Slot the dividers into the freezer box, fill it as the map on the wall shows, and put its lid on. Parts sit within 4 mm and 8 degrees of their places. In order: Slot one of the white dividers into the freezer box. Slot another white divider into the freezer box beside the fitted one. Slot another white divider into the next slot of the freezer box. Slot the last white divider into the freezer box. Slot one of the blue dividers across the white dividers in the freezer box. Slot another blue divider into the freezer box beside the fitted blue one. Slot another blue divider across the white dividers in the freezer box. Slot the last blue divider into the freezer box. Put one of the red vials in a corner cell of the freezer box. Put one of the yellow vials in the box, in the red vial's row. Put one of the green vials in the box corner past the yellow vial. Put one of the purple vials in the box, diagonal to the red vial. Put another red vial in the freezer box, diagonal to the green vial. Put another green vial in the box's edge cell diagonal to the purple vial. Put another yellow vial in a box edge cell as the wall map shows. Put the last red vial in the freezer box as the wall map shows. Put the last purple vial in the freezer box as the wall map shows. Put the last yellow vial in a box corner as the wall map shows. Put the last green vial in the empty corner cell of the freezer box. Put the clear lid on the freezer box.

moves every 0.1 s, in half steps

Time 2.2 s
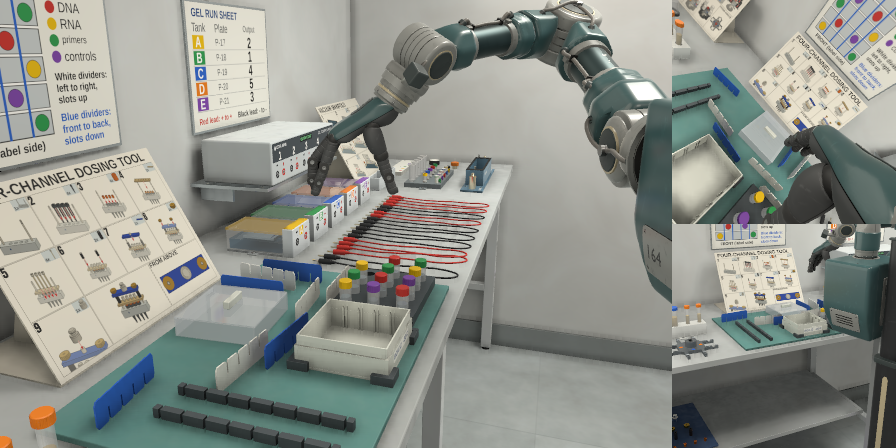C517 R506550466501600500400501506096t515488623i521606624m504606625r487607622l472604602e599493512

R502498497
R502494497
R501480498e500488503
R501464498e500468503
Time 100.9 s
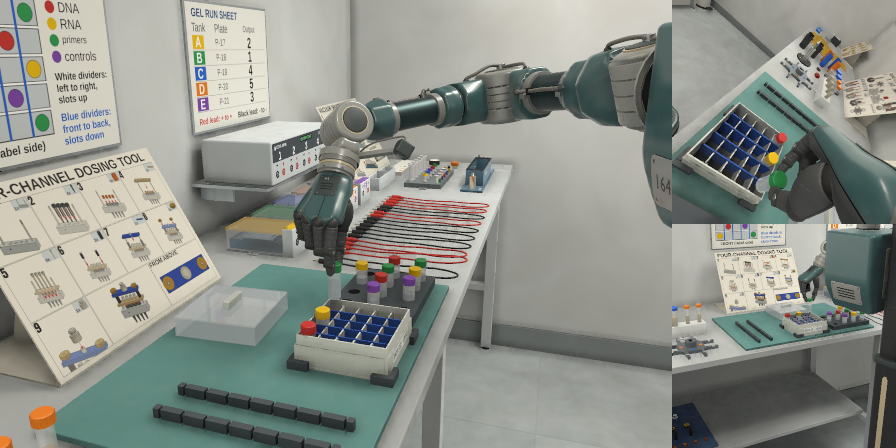C517 R498579459500600503466503406010t515528624i516560625m507545563r490542556l478541551e576520516

R501516498
R501520498
R501520498
R503520500
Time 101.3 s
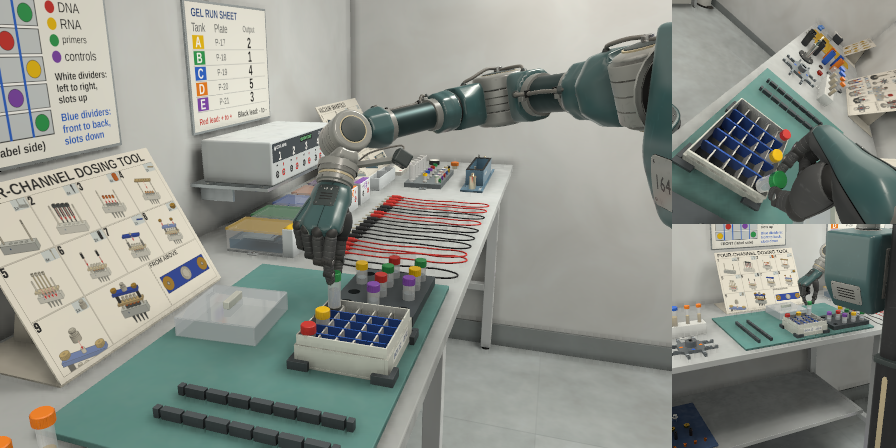C517 R498583459500600504466504406010t515528624i516560625m507545563r490542556l478541551e575521516

R504524498
R501528498
R500530497
R501528498
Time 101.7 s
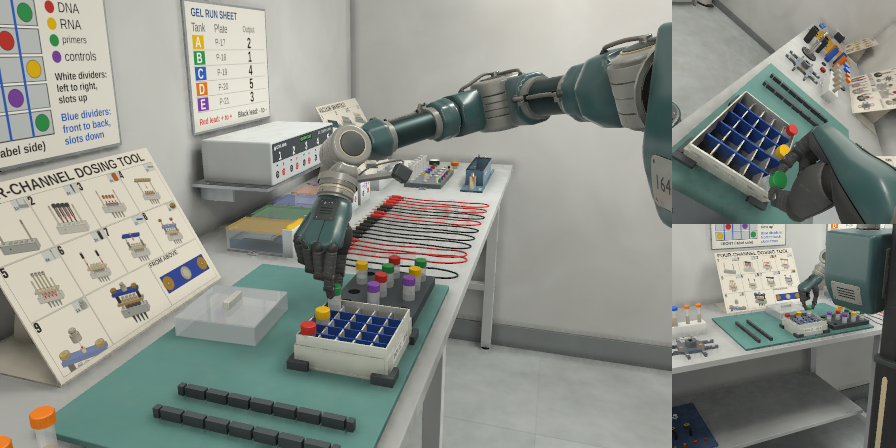C517 R498589459501600504466504406010t515528624i516560625m507545563r490542556l478541551e575523516

R502522497502500501500
R502514497
R502504497
hold
hold
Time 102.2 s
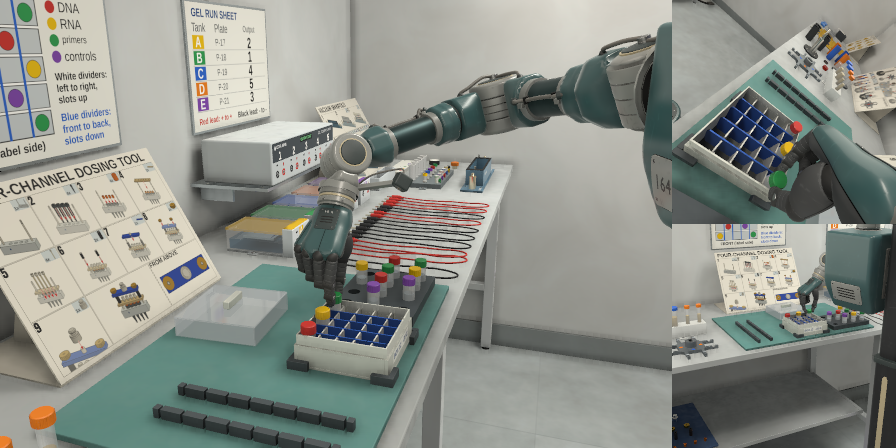C517 R498592459500600504466504406010t515528624i516560625m507545563r490542556l478541551e574524515

hold
Rt502510498i501492498r500501500
R501500498t500503499i500497499
Rt500499500i500501500r500499500
Rt500498500r500499500
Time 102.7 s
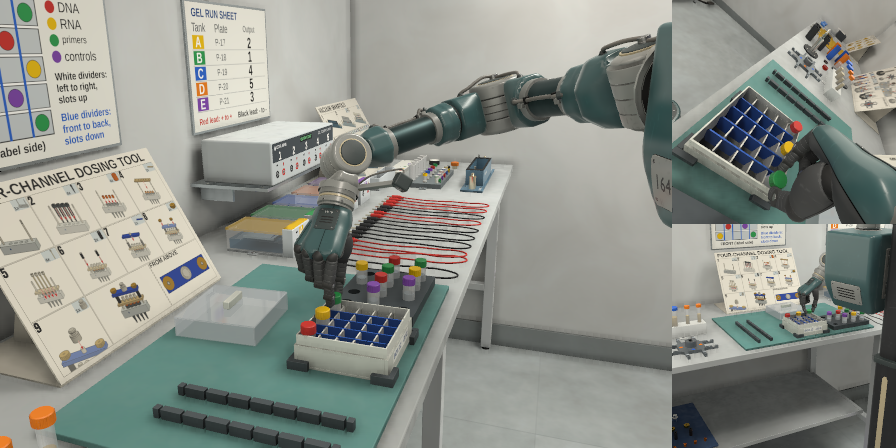C517 R498592459500600504466504406011t515527624i516561626m507545563r490542556l478541551e574524515

Rt500498500i500501500
Rt500498500i500502500
Rt500495500i500507500m500500502r500500501l500499501
Ri500508500m500501504r500499502l500499504
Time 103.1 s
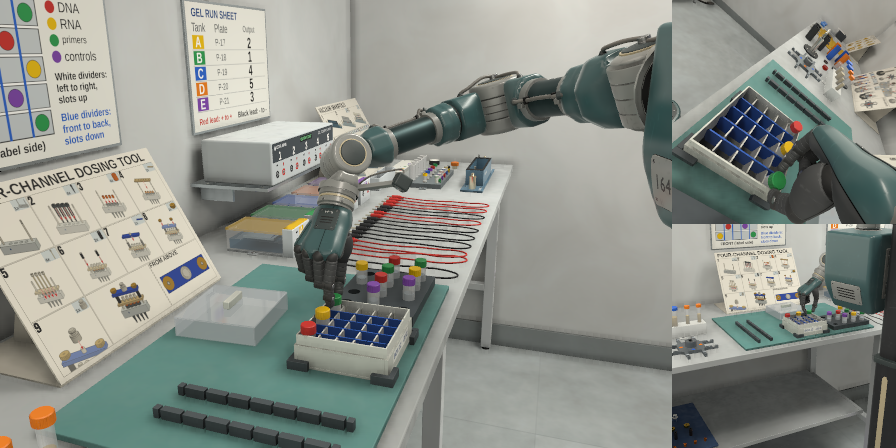C517 R498592459500600504466504406015t515524624i516564626m507545563r490541556l478541551e574524515

Rt500498500i499507500m500500505r500499506l500499503
Rt500501500m500500506r500499504l501499506
R502496497t499500500i499503500m500499505r500500503l501499504
R504476498t500496500i500505500r500500502l501499504
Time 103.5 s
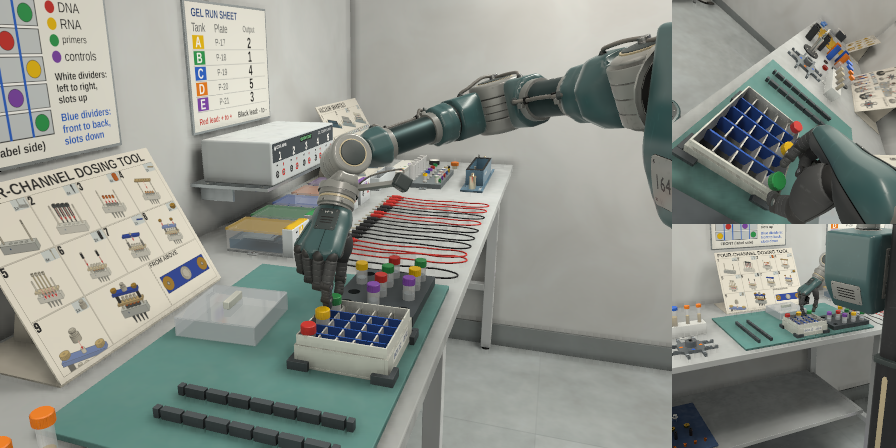C517 R498592459500600504466504406021t515522624i515571626m507545570r490540562l478540557e574524515

R508456503t500496500m499500502r500500502
R529448524498500499500m500500502r500500502
R553458546496500499500m500499503r500500502
R571480559m500500501r500500502
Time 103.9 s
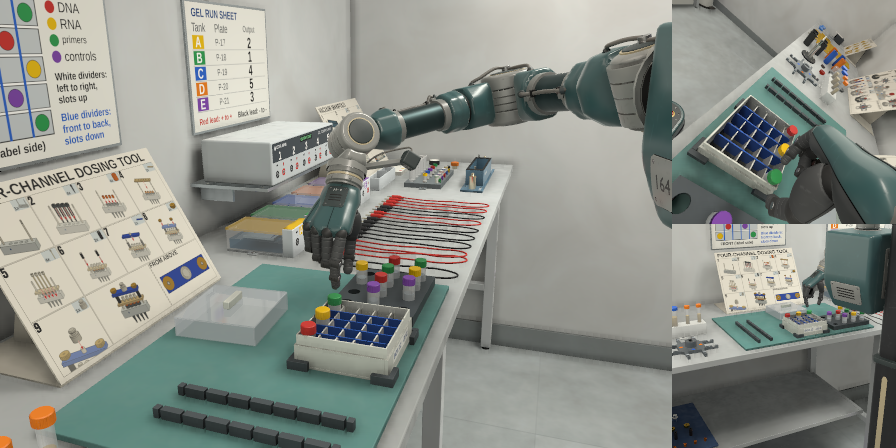C517 R503583464500600503466503406026t515519624i515575626m506544573r490540564l479539559e582520518

R571504559496500499500m500499501r500500502
R552522543
R531528525497500500500
R513518509
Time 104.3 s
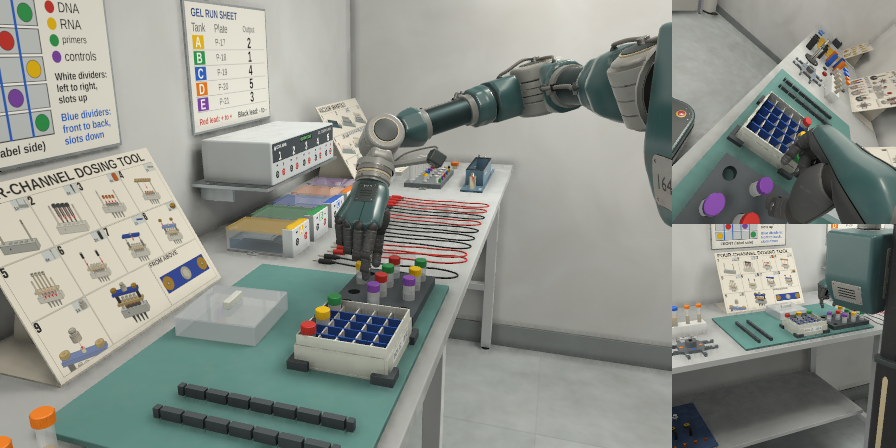C517 R514586474500600500466500406026t515518624i515575626m506543574r490540566l479539559e594516520

hold
R501498498
hold
R502500497t500503500i500496500
R502508497t500505500i500494500
